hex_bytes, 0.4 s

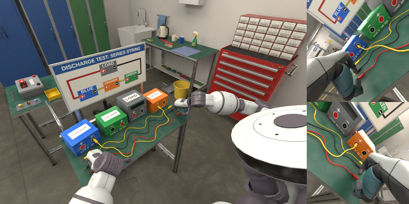R 209 740 834, 17 96 24, -70 -6 72, 8, tips 24 38 133, 26 79 136, 9 54 92. L -290 738 400, -32 94 -5, 61 16 -78, 8, tips 25 -38 134, 26 -79 135, 9 -54 92. Base. Camera 1571, 1 61 79, 100 -1 0

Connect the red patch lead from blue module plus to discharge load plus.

7F180983E81A81385FEE98008008008008008008008008007F47FF83C7E48037A1ED9800800800800800800800800800800800800
